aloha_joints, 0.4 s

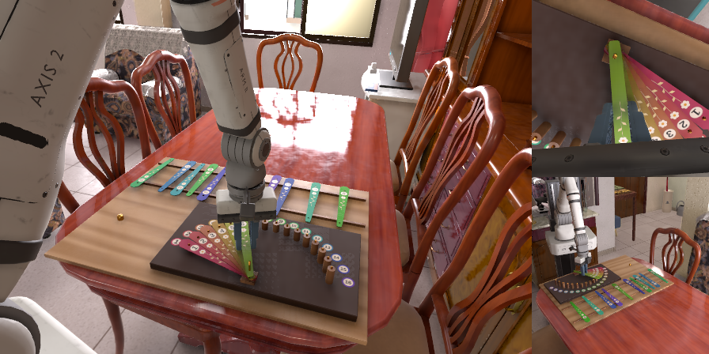R joints -3 33 124 1 23 -38, 491 22 59, 0 0 -100, -65 76 0, 19. Torso joints 482. Base. Camera 76 -258 513, 75 43 -51, 51 -86 3
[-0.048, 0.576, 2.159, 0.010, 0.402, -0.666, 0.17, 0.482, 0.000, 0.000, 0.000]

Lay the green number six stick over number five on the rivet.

[-0.048, 0.582, 2.160, 0.010, 0.396, -0.666, 0.12, 0.482, 0.000, 0.000, 0.000]
